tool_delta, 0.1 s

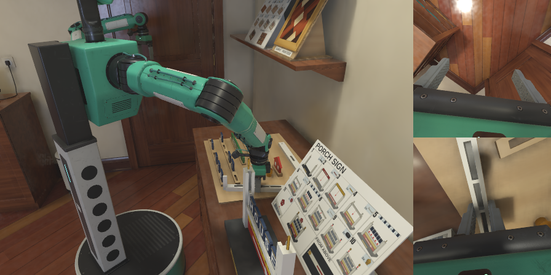R 172 679 899, 0 100 0, 10 0 99, 22. L -377 272 1685, 0 100 0, -67 0 74, 110. Base. Camera 705, -2 44 90, 100 5 0

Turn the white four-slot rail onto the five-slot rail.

R501501471500500501478 L500500500 B500500500
